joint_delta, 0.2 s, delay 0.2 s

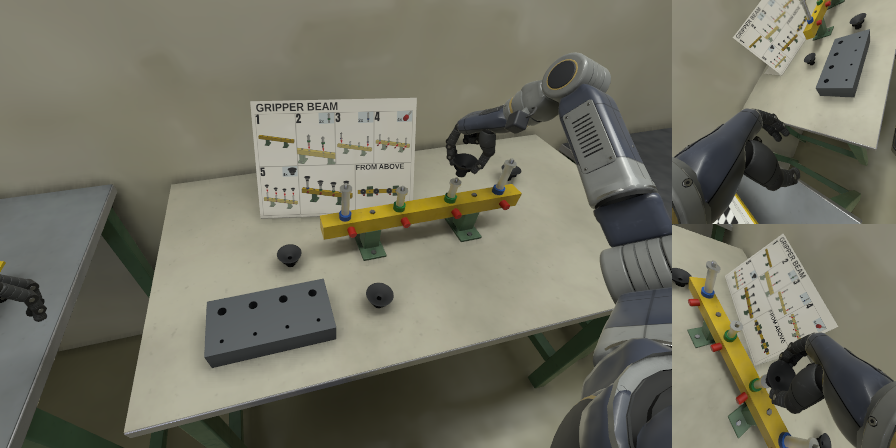R joints 52 78 -49 53 78 -81 -41, 620 -416 221, 6 -1 -100, 85 53 5, 30, tips 15 19 124, 24 63 125, 7 64 125, -10 42 56, -22 41 51. L joints 87 70 -65 97 94 -86 -34, 422 381 192, 0 0 -100, -77 64 0, 52, tips 15 -13 124, 24 -81 125, 6 -80 125, -10 -40 66, -21 -39 60. Torso joints 573. Base. Head -13 45. Camera 113 -18 617, 69 -16 -71, -23 -97 0

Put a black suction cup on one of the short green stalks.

R498492498501490517505487t501516497i499492498m499491497r500500500l501500500 L500500500500500500500499t500500500i500499500l500500500 B500500500 E500500
